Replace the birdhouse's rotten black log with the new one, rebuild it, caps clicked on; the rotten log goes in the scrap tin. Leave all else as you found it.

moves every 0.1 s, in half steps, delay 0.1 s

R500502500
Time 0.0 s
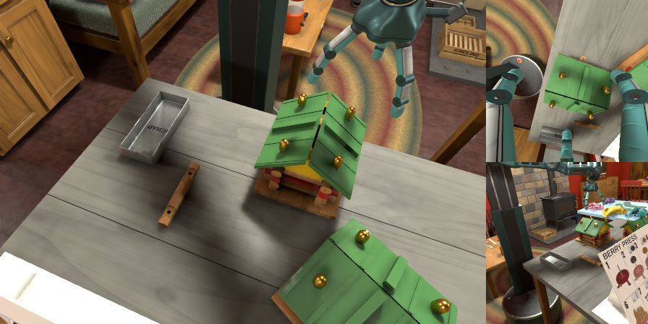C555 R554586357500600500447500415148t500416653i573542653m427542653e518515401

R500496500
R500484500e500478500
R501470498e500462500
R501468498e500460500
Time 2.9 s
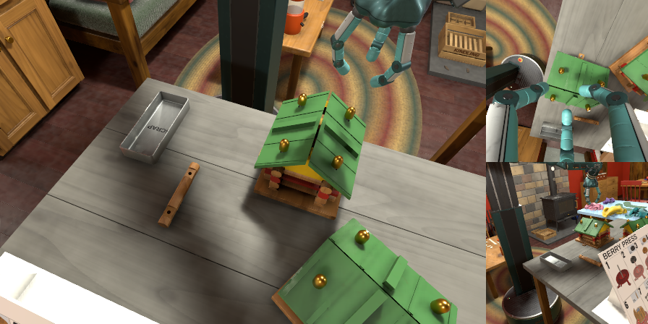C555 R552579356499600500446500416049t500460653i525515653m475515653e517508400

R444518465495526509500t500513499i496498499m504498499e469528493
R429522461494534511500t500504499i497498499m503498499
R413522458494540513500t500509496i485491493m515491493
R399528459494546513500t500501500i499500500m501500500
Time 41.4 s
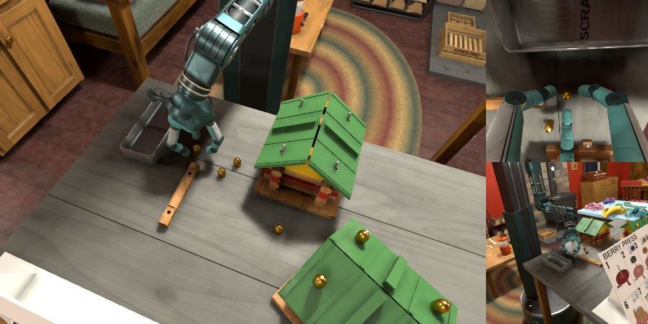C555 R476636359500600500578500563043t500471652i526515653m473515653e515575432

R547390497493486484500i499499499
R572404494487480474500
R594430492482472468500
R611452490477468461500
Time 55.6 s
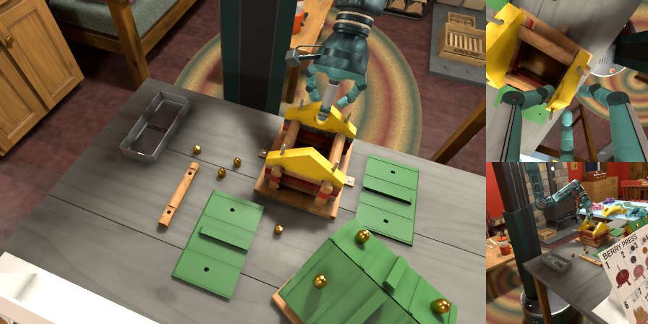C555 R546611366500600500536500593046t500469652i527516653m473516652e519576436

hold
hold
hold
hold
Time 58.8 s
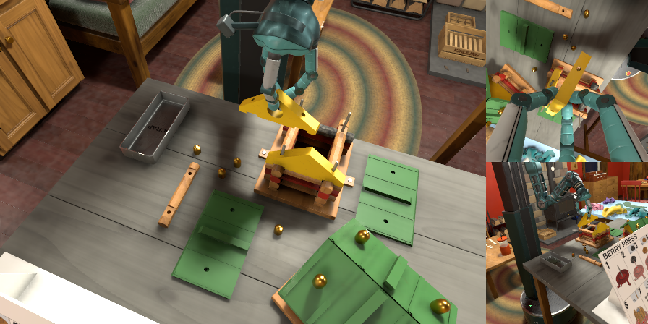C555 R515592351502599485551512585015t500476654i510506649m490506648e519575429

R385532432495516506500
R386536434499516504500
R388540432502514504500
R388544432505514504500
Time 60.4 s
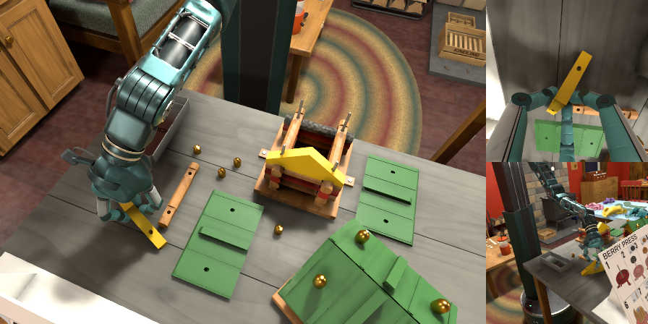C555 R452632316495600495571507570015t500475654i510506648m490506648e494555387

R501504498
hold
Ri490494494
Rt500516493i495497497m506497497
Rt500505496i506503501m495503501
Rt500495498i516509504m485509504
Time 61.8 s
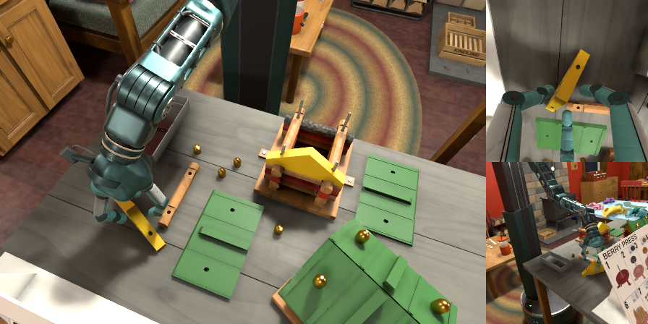C555 R452629316495600495571507570047t500468652i528516652m472516652e494555388

R542400511501494498500
R571402517503490497500
R595418523504488498500
R612440527505486497500
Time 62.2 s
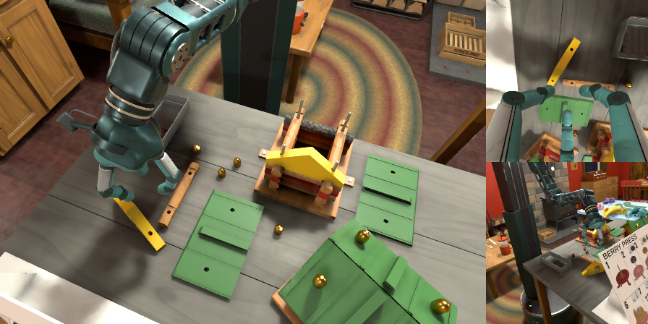C555 R463609318496600495567506574047t500469652i527516652m472516652e500561394

R620458530505484497500
R626472532507484495500
R628482532505482497500
R630492533505482497500
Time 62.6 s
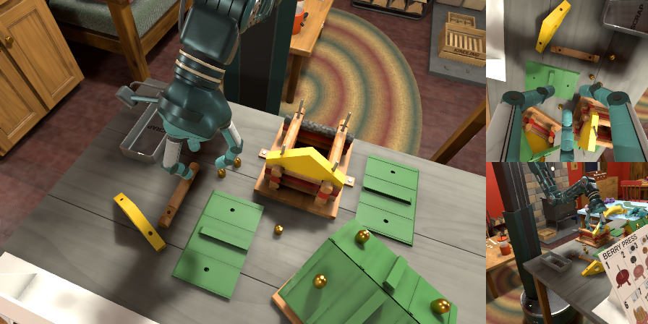C555 R488600324498600498559503581047t500469652i527516652m472516652e510566400

R629498535504482498500
R629504535504480498500
R628510536503478497500
R617518533501480498500
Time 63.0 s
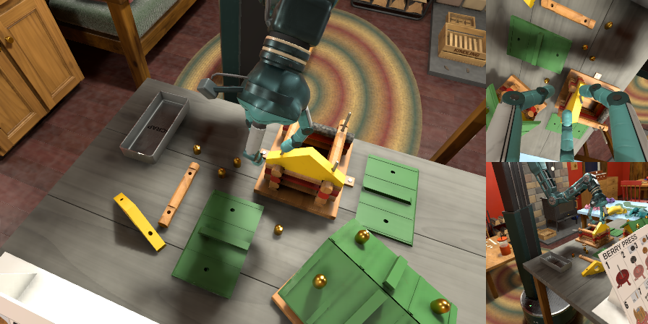C555 R516599330499600500546501589047t500469652i527516652m472516652e519569406

R601528531501482498500
R566540520501488498500
R528550510501494498500
R504546501
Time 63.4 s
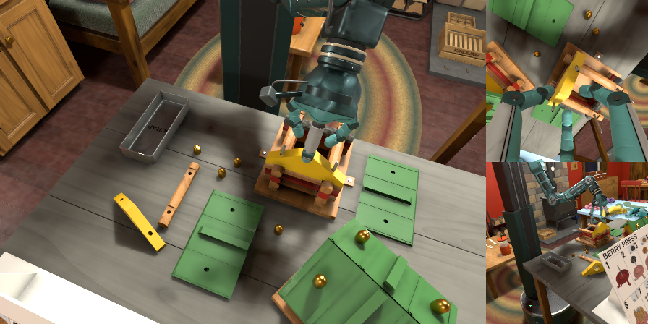C555 R534606336499600500536500593047t500469652i527516652m472516652e525571412

R500534500
R498520499
R500510500
hold
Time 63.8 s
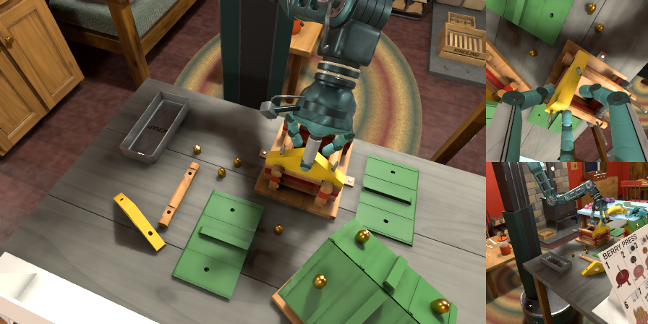C555 R534611336500600500536500593047t500469652i527516652m472516652e524572414

hold
Rt500501500i499499500m501499500
Rt500507500i494497500m506496500
Rt500512500i490494500m510494500
Rt500512500i490494500m510494500
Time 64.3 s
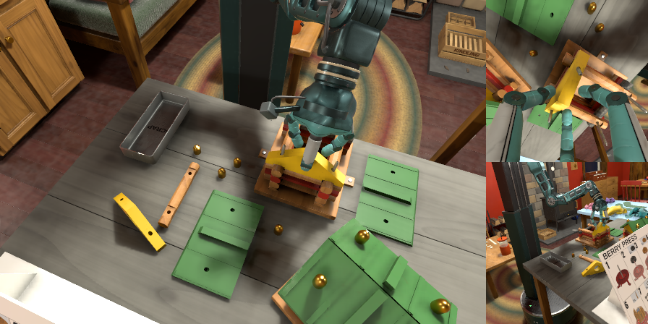C555 R534611336500600500536500593040t500472652i524514652m475514652e524572414

Rt500501499i498499499m502499499
Rt500505497i493496496m507496496
Rt500511494i487493493m513493493
Rt500516493i484490491m516490491
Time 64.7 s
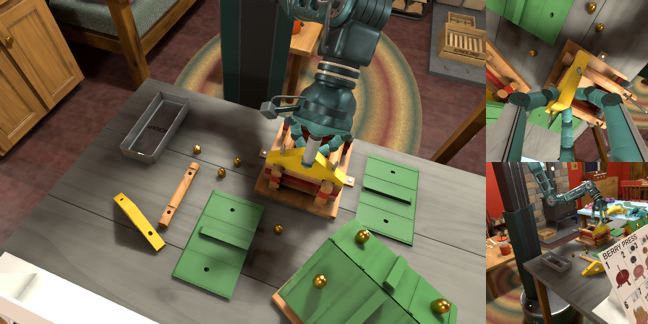C555 R534611336500600500536500593026t500477652i518510651m482510651e524572414

R500500500i487492493m512492493
R500482500t500517493i490493495m509494496
R501458498t500516493i492494496m508494496
R501442498i492493496m507494496
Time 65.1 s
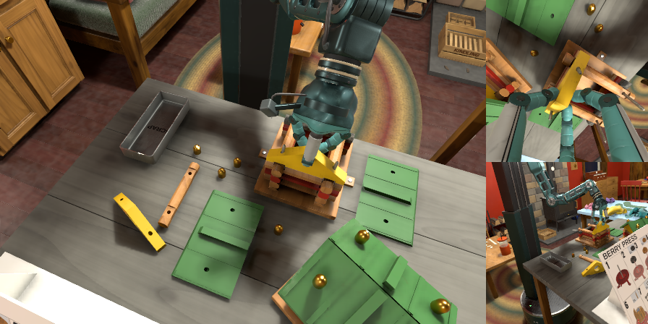C555 R534609335500600500536500593020t500477652i513508649m487508649e524572413

R501434498t500517493i493493496m507493496
R500434500i493493496m506493496
R497440500i493492495m506493496
R474462500500506500500t500517492i494492495m506492496
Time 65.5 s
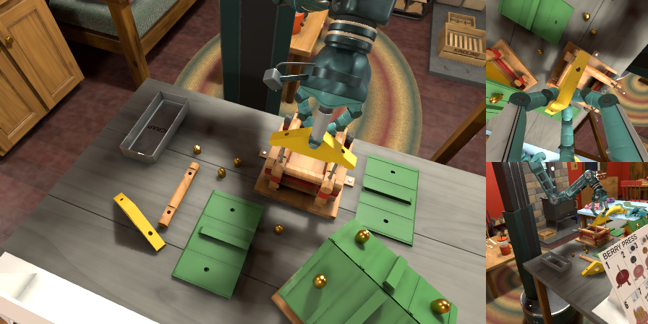C555 R534596335500600500536500593020t500476652i513508650m487508649e526570409

R445484502502514501500i494491495m505492496
R409506504502524501500i494491495m505491496
R384520504500532503500i495490496m505491496
R371528504500536503500i495490496m504491496
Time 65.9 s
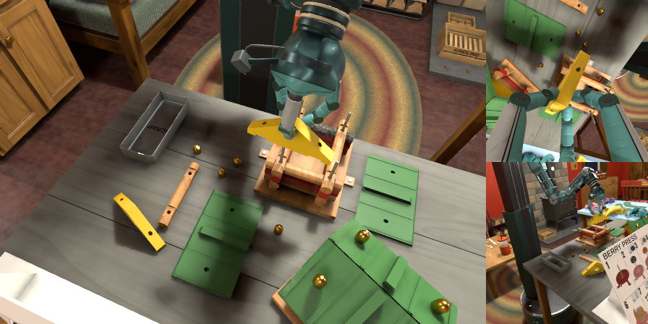C555 R520592336500600500547500588020t500477652i513508649m487508649e523570407

R368530504500536503500t500518492i495490496m504490497
R370532505499536504500i496490496m504490497
R371536504499536504500i498490497m502491498
R373538505499536504500i498490497m501491497
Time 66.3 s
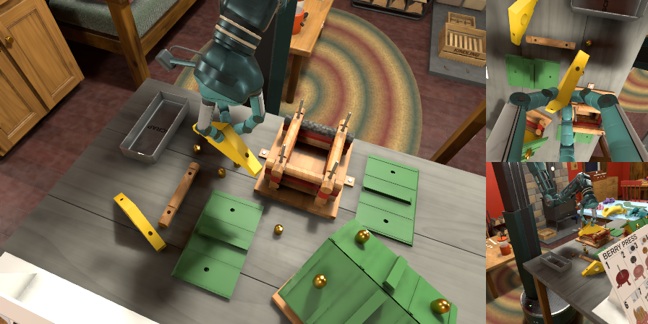C555 R493598338498600501569501573018t500476653i512507649m488507649e515570409

R371540504499536504500i499490497m501490497
R371542504497536503500t500519491i499490497m501490497
R372544502496536505500i499490497m500490498
R374548503496536505500i500490497m500490498
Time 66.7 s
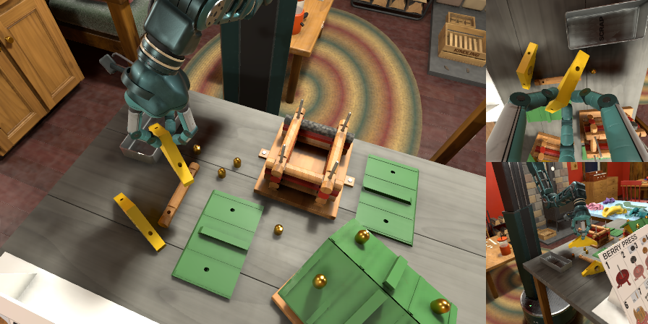C555 R466607339497600501585502552018t500476652i512507649m488507649e507569407

R377550503496536505500i500490498m500490498
R378554504496534505500i500490498m500490498
R382562502496534505500i500490498m500490498
R401568502496528505500i500490498m500490498
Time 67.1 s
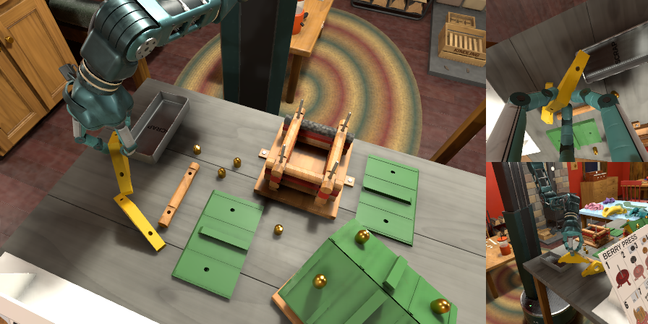C555 R440617341495600500596505529019t500476652i512507649m487507649e496565403

R425570501496520505500i500490498m500490498
R459560500497512503500i500490498m500490498
R487542497i500490498m500490498
R501524496i500490498m500490498
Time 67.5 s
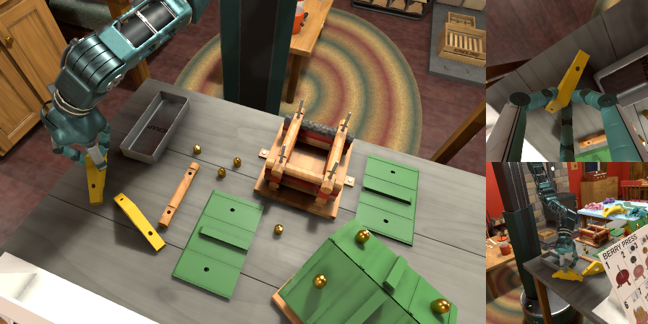C555 R426630342494600500599506515019t500476652i512507649m487507649e486558397

R503510497499500502500i500490498m500490498
Ri500490498m499490498
Ri500490498m499490498
Rt500517492i499492498m500493498
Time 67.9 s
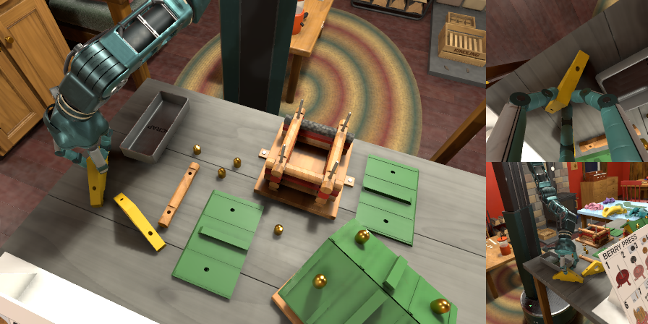C555 R426632342493600499599507515019t500476652i512507649m487507649e486557396

Rt500507497i500496499m500496499
Rt500499500i501500500m500500501
Rt500499500i501501500m499501500
Rt500499500i502501501m498501501
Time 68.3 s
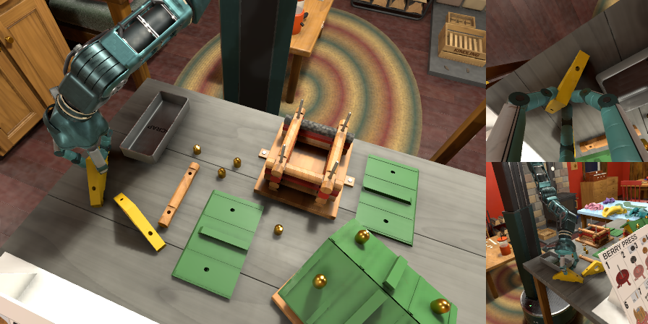C555 R426632342493600499599507515020t500474653i513507649m487507649e486557396

R501506498t500499499i503502500m497502500
Rt500497500i505503501m494503501
Rt500493500i511506502m489506502
Rt500494500i510506502m490506502
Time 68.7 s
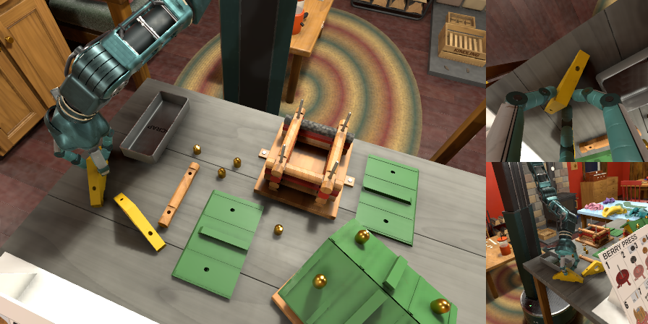C555 R426632342493600499599507515028t500471653i516509650m483510650e486557396

Rt500497500i508505502m492505502
R498500499t500501500i505503501
R501480498
R504452498
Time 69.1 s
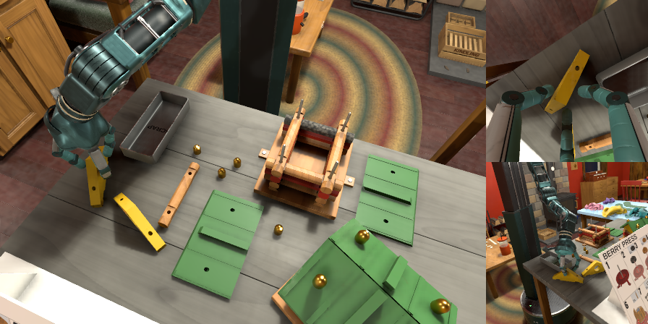C555 R426632342493600499599507515045t500467653i525515652m474515652e486557396

R525424505501496498500
R549408509501494498500
R580416516503490497500
R604436518504486495500
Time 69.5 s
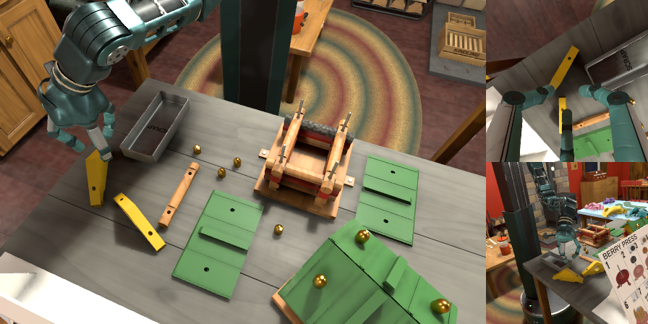C555 R433615343493600499598507518045t500468653i527515652m474515652e491562400

R619460519504484495500
R626478520504484495500
R629492519505482494500
R630500518505482494500
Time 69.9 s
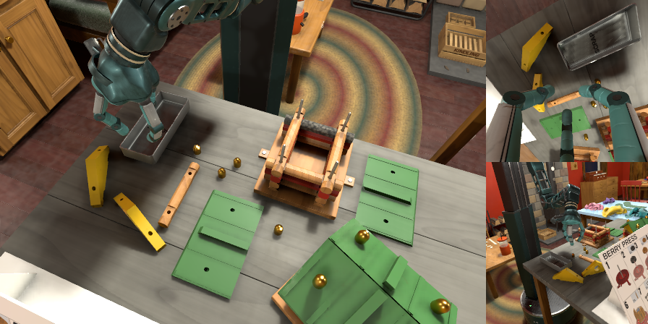C555 R458606346496600500596504529045t500468653i527515652m474515652e503569408

R630508518504482495500
R628514516503480497500
R630520515501480496500
R630522515501480496500
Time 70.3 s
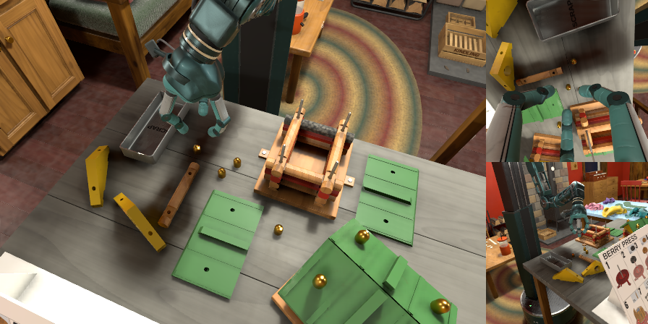C555 R485608349498600501590501543045t500468653i527515652m474515652e513573416

R628526514500480497500
R628528511500478497500
R619532509500478497500
R605536508500480497500
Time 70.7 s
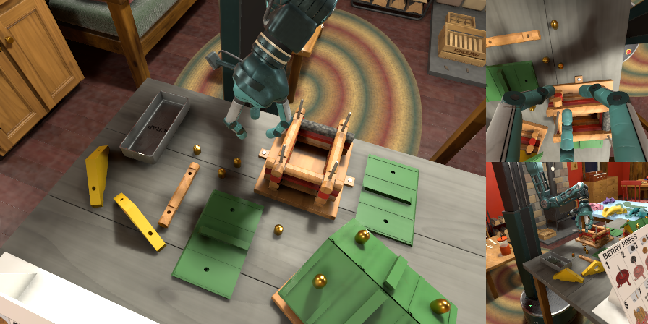C555 R509612351499600501584500554045t500468653i527515652m474515652e519574423

R572542504498486499500
R536546501
R511542499500498497500
R501534498
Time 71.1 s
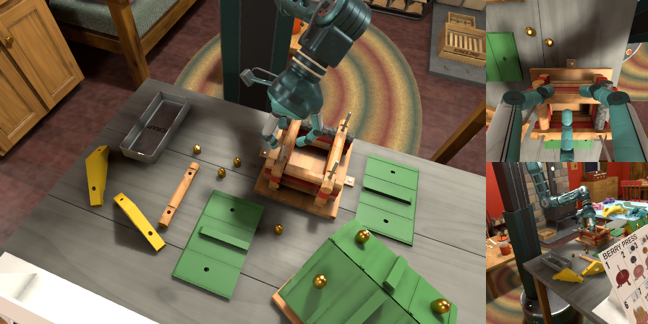C555 R525621352499600500578501563045t500468653i527515652m474515652e521575425

R498520499
R500510500
hold
R500502500
Rt500502500m501499501
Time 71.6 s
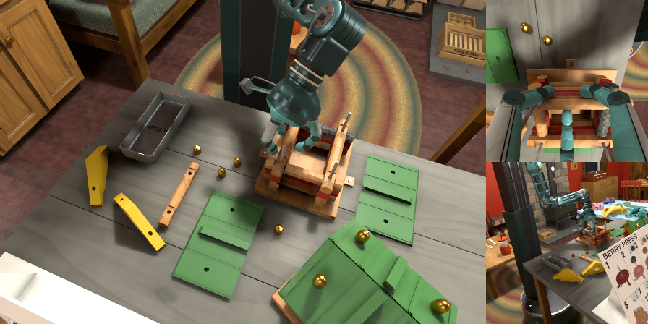C555 R525624352500600500578500563045t500468653i527515652m474515652e521575426

Rt500508500i495497501m506497501
Rt500513500i491495501m510494500
Ri490494500m506497499
Ri495497499m506497499
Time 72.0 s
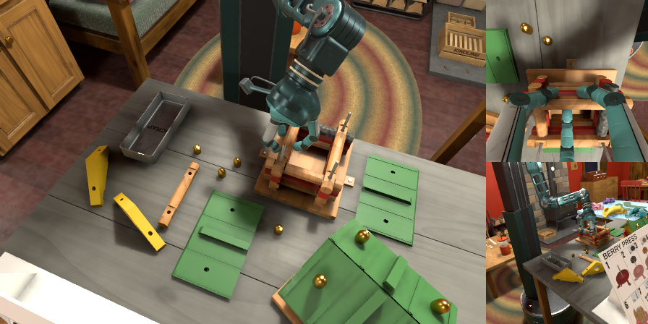C555 R525624352500600500578500563031t500477653i522513653m479512653e521575426

Rt500502499
Rt500504498i496498498m509495497
Rt500507496i491495496m513492494
Rt500509496i490494495m515491493
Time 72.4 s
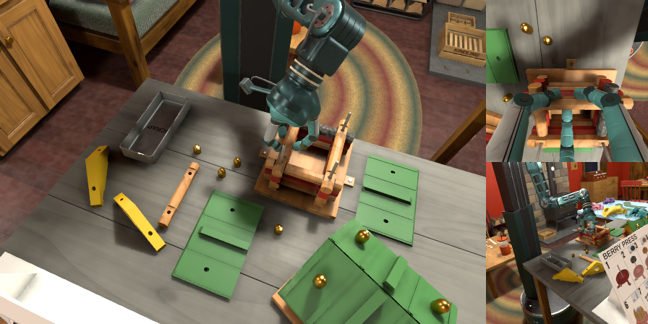C555 R525624352500600500578500563027t500480653i519511652m479512654e521575426

R500484500
R500462500t500507497i493497497m514492493
R501444498i493496496
R501438498
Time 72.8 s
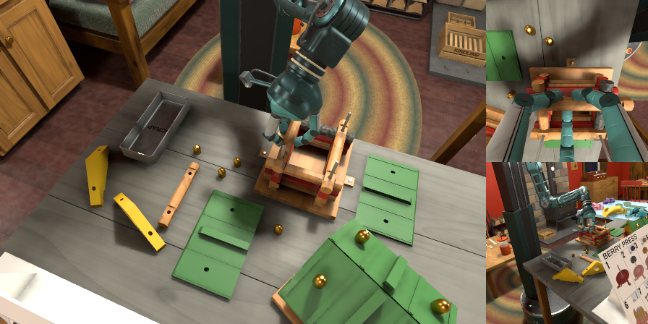C555 R525619352500600500578500563023t500482651i515509651m479512653e521575425

R501436498
R500438500
R493452505500504500500
R480472512501508498500
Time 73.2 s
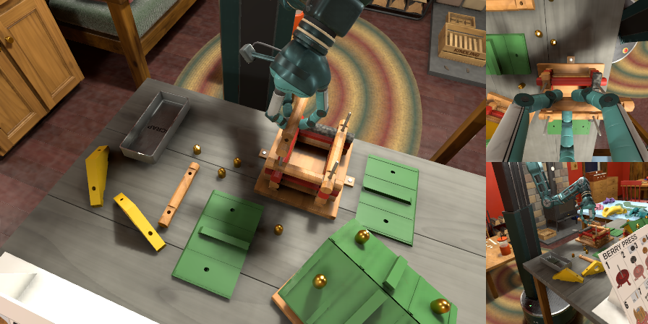C555 R525605352500600500578500563022t500483651i515508650m479512653e522574422

R454504525501520496500
R431538537501532493500
R421568544499540494500
R422586542498544496500
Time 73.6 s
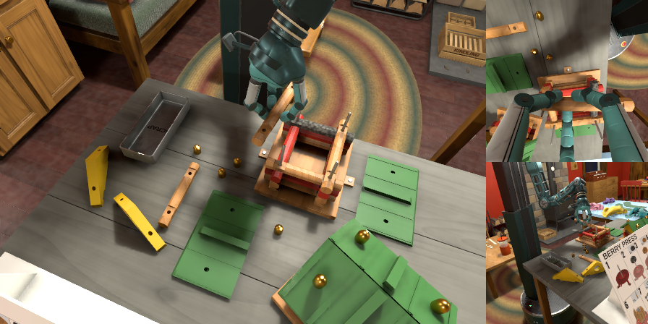C555 R517606356503600500586497552022t500483651i515508650m479512653e520575426

R433600536498544499500
R445610527497540503500
R462606518497528503500
R480594509497516503500
